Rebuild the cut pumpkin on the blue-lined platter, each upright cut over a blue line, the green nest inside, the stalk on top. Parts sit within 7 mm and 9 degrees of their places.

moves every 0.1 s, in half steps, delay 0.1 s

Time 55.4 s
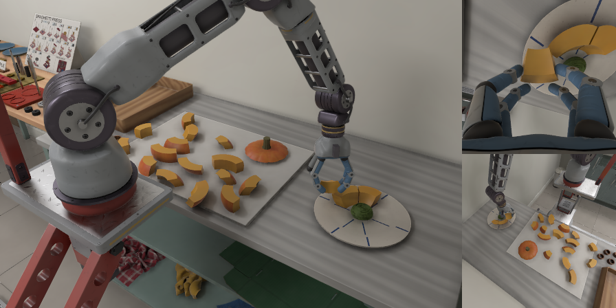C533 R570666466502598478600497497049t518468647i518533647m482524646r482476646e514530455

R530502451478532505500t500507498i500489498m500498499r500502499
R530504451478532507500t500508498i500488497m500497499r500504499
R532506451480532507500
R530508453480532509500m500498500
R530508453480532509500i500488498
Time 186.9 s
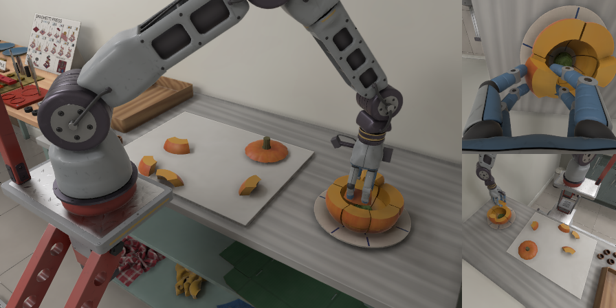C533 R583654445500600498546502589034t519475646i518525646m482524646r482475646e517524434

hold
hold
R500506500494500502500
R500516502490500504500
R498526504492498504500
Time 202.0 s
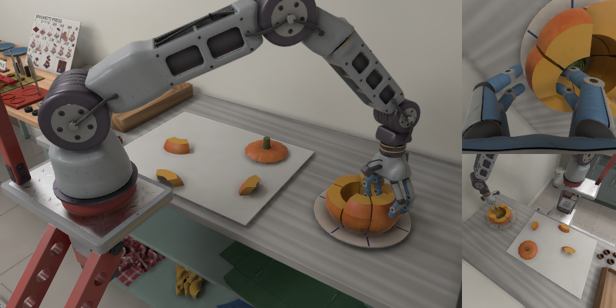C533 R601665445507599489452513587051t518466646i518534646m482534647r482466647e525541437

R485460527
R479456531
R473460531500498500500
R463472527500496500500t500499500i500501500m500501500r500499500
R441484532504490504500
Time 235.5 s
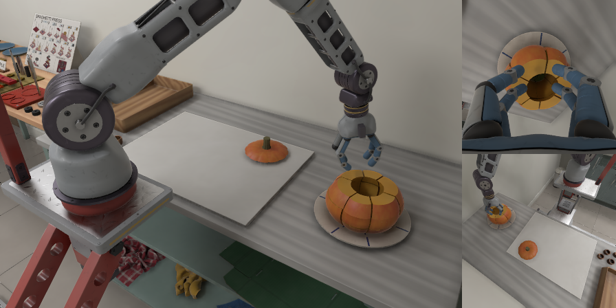C533 R585649476517598501598483504045t518469647i518530646m482531647r482469646e511522450

R425500585500500508500
R425502585500500506500
R427506587498500506500
R427508585498500508500
R429512585500500508500
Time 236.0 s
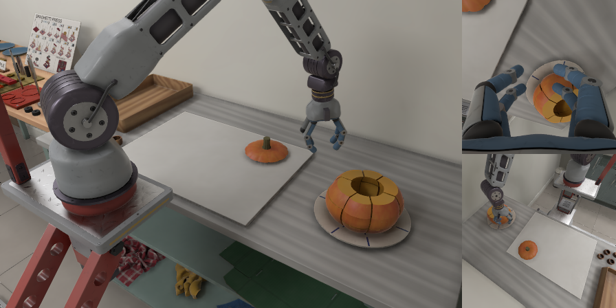C533 R566649498512599501599488504047t518468647i518531646m482532647r482468647e502519463

R429516585500500508500
R427518585500500506500
R429522585500498506500
R429524583500498506500
R431532583500500508500
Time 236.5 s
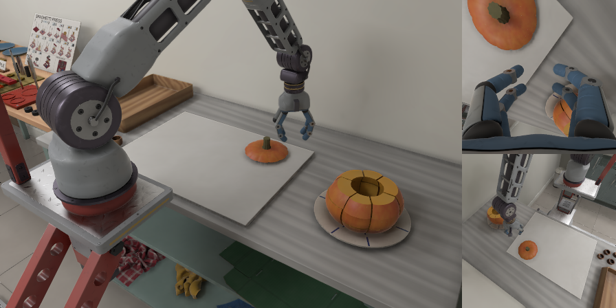C533 R547653520506600500600494505047t518468647i518531646m482532647r482468647e495521476

R435536576500500508500
R443538570500500506500
R456534552500500504500
R471526533
R487514515
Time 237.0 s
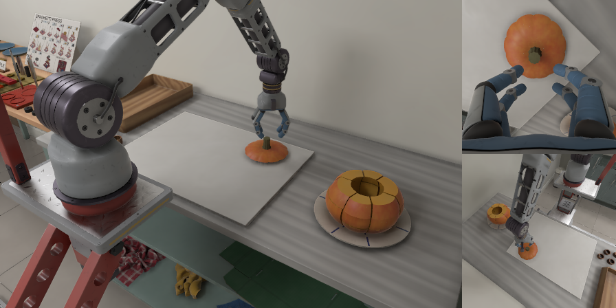C533 R531662538501600499600499505047t518468647i518531646m482532647r482468647e489530489

hold
hold
hold
hold
R502510498
R504522496
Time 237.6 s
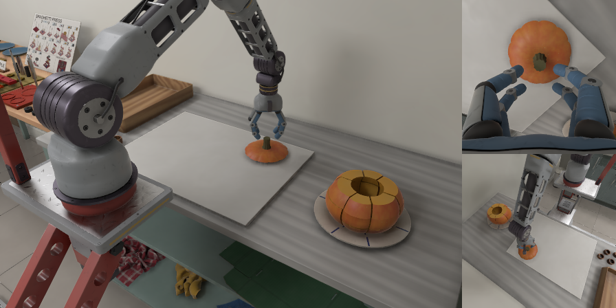C533 R530664540500600500600500505047t518468647i518531646m482532647r482468647e488531490

R504536496
R502538498t500502500i500499500m500498500r500502500
R500538500t500505500i500495500m500494500r500505500
R500530500t500509500i500492500m500491500r500508500
R500518500t500510500i500489500m500489500r500510500
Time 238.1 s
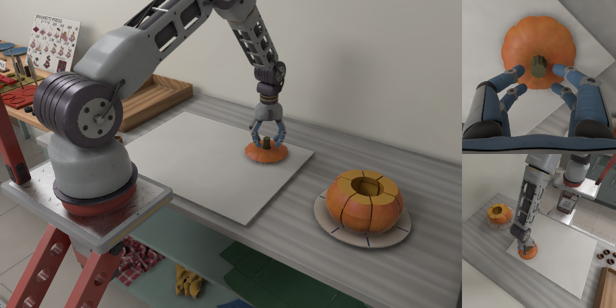C533 R530672539500600500600500505042t518471647i518529646m482528647r482471647e491537492

Rt500511500i500489500m500488500r500511500
Ri500489500m500494500r500511500
R500500500t500505500i500495500m500494500r500505500
Rt500501500i500499500m500498500
Rt500508497i500490496m500489496r500508497
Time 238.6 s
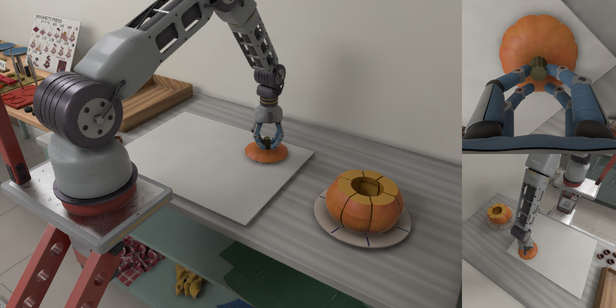C533 R530674539500600500600500505020t518482647i518518647m482516647r482484647e491538492

Rt500514494i500481491m500482491r500517492
Rt500517493i500477490m500480490r500520491
Rt500515494i500478491m500488494r500512494
Rt500516494
R500496500t500515494i500479492m500490496r500510496
R500484500r500509496
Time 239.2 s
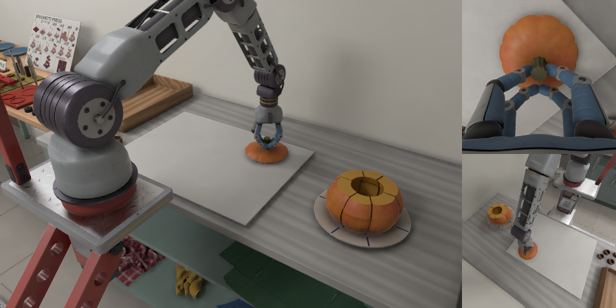C533 R530674539500600500600500505017t518484647i518517646m482505642r482494643e491538492

R500468500t500514495i500480492m500491497
R504452496t500513495i500481492m500492497r500508497
R508442490t500512495i500482493m500493497r500507497
R523432471500498502500t500511495i500483493m500495497r500506497
R536428451t500510496i500485494m500496498r500505498
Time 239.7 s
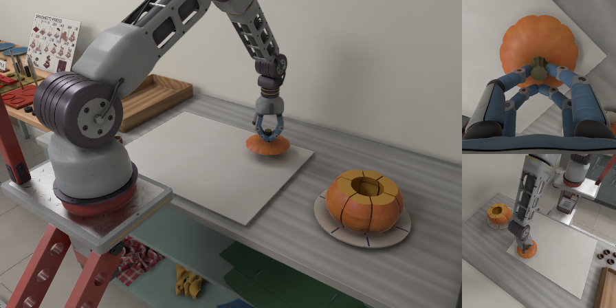C533 R531664538500600500600500505018t518484647i518517647m482505643r482493643e490532490

R551434430500498500500r500504498
R557442422500496500500m500496498
R563454416
R565464412500496500500
R567472409
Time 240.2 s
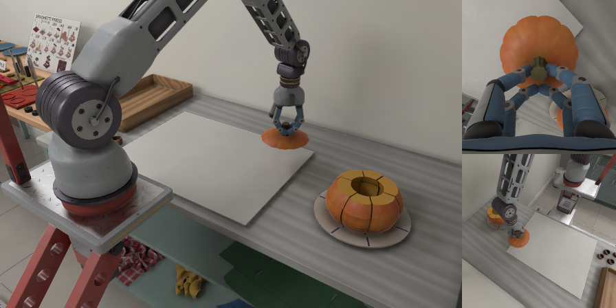C533 R545649519500600500600500508018t518484647i518517647m482505643r482493643e494520476

R569478409500496500500
R569482409
R569486409500496500500
R567488407
R569492407500496500500
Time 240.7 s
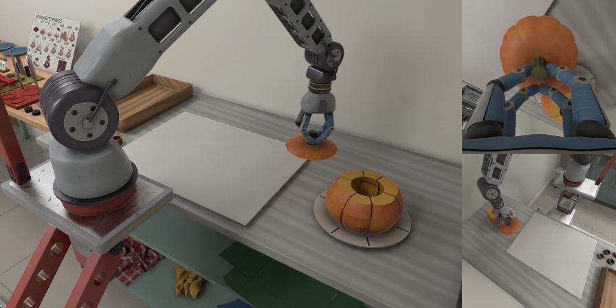C533 R563644496500600500599500511018t518484647i518517647m482505643r482493643e502517462

R569494407
R569498407500496500500
R569502407
R569504409500496500500
R565506412
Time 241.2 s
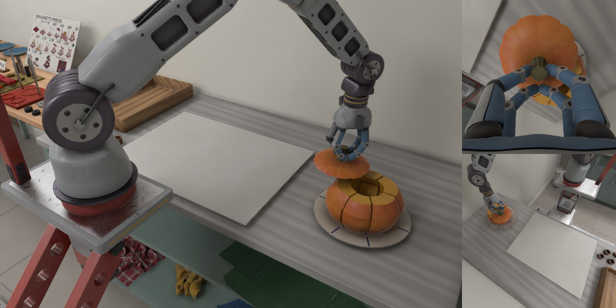C533 R581644472499600500599501514018t518484647i518517647m482505643r482493643e511521448

R559508418500496498500
R546508438
R532506459
R515504481
hold
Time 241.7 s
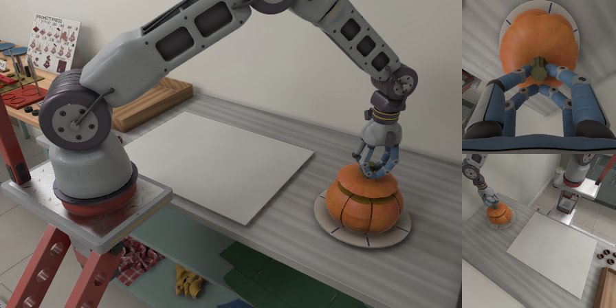C533 R593646456500600500599500516018t518484647i518517647m482505643r482493643e518527438

hold
hold
R500510500500498500500
R500520500500496500500
R500524502
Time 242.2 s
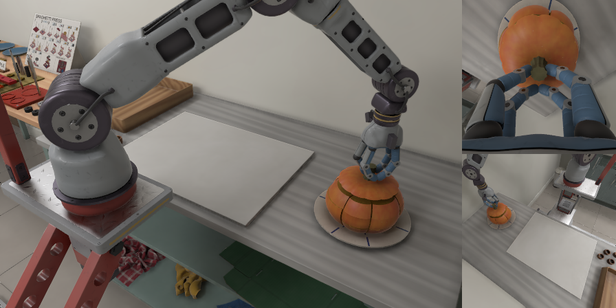C533 R593648456500600500599500517018t518484647i518517647m482505643r482493643e519528438

R502516502
R502508500
R500504500t500508497i500488496m500497499r500503499
Rt500503499i500496499m500499500r500501500
Rt500499500i500501500m500501500r500499500
hold
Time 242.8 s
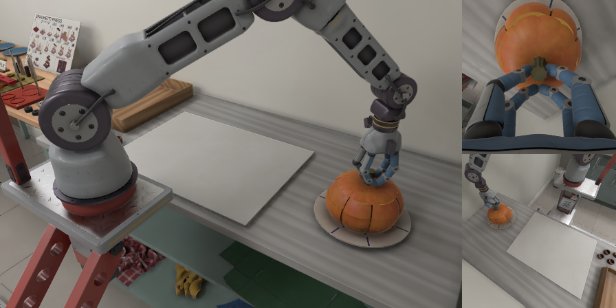C533 R593651456500600500598500518020t518483647i518518647m482506644r482492644e520530438

Rt500499500i500501500m500501500r500499500
Rm500501500r500499500
Rt500497500i500503500m500503500r500497500
Rt500494499i500507499m500511501r500490501
Rt500491499i500509499m500516502r500485502
Rt500492500i500508500m500517503r500485503
Rm500512502r500489502
Ri500502500m500507501
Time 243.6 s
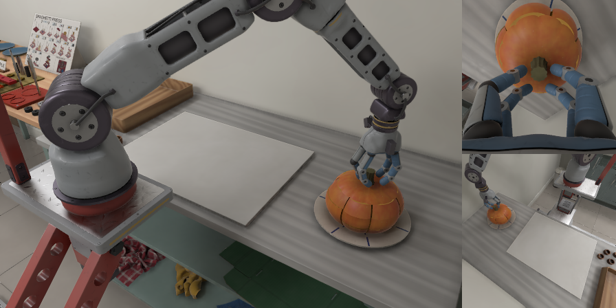C533 R593651456500600500598500518039t518473646i518527646m482521645r482478646e520530439

Rr500497500
Rm500502500r500498500
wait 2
R500486500
R498470498t500499500i500501500m500502500r500498500
R490448496
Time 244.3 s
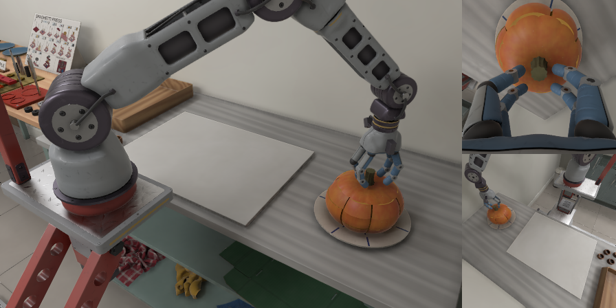C533 R593651456500600500598500518042t518471647i518529646m482528646r482472647e520530438

R484436497i500501500
R472424495t500496500i500504500m500504500r500496500
R464422493t500498500i500502500m500501500r500499500
R460420490t500496500i500504500m500504500r500496500
R462426489t500499500i500501500m500502500r500498500
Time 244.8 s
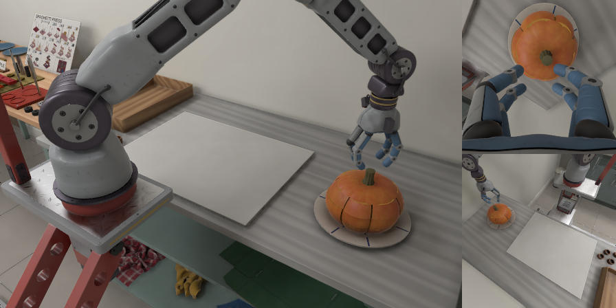C533 R588634455500600500598500518048t518468647i518532646m482532646r482468647e512517437

R470442493t500496500i500505500m500505500r500495500
R478462497t500495500i500505500m500505500r500495500
R490484498
R496492498
hold
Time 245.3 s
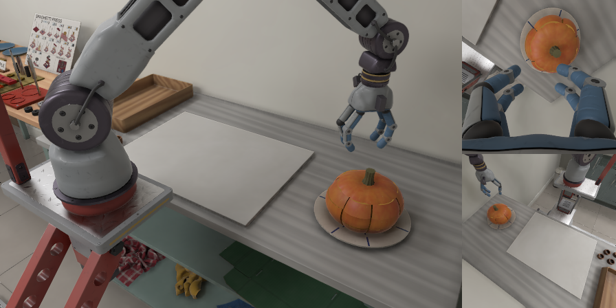C533 R581621453500600500598500518059t518463647i518537646m482537646r482463647e503506435

R500500500
hold
hold
hold
hold
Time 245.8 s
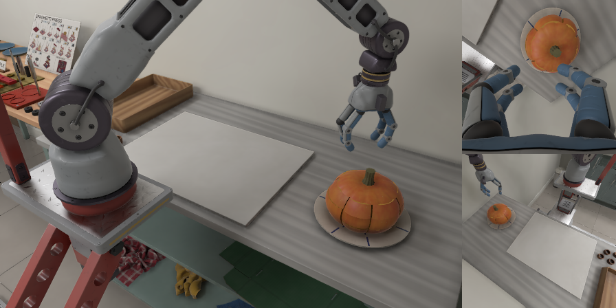C533 R581621453500600500598500518060t518462647i518538646m482538646r482462647e503506435

hold
hold
hold
hold
hold
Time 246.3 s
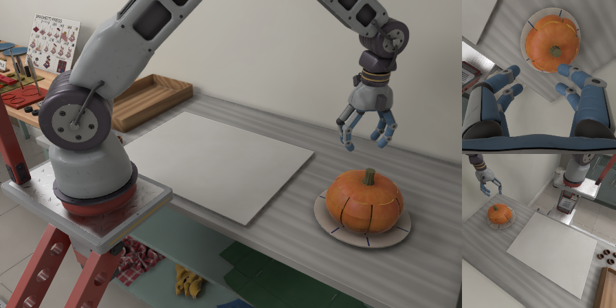C533 R581621453500600500598500518060t518462647i518538646m482538646r482462647e503507435

done
